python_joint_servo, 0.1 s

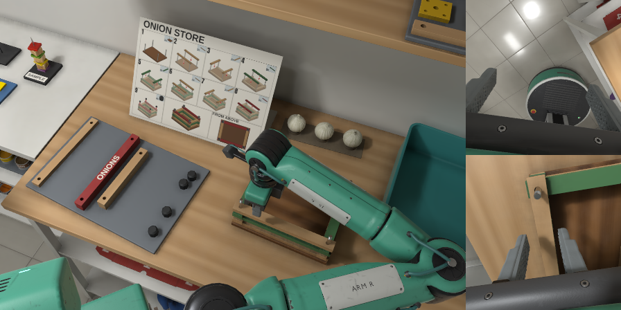R joints 100 103 -92 135 -86 97 -11, 324 -468 139, 0 0 -100, 68 -74 0, 36. L joints 100 42 -90 88 97 -98 46, 645 251 212, 0 0 -100, 0 -100 0, 110. Torso joints 614. Base. Camera -114 -180 1060, 52 -25 -81, -40 -91 2
right.servo_j([1.743, 1.801, -1.601, 2.352, -1.501, 1.697, -0.186])
right.gripper.move(0.036)
left.servo_j([1.751, 0.734, -1.563, 1.534, 1.700, -1.704, 0.809])
left.gripper.move(0.110)
torso.move(0.614)
base.move(0.000, 0.000, 0.000)

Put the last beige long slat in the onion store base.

right.servo_j([1.753, 1.702, -1.562, 2.339, -1.454, 1.724, -0.166])
left.servo_j([1.750, 0.733, -1.563, 1.532, 1.699, -1.703, 0.808])
